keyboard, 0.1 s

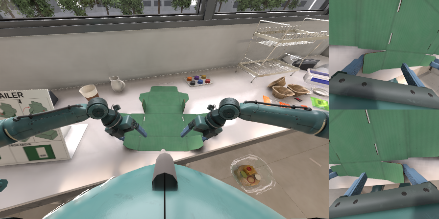R 132 456 264, -42 91 0, 91 42 0, 100. L -139 455 263, 42 91 -1, 91 -42 0, 100. Base. Head 0 46. Camera 1324, 0 72 70, 100 0 0

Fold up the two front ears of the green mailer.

R> a6 r8 x8 L> d5 r7 s1 x8
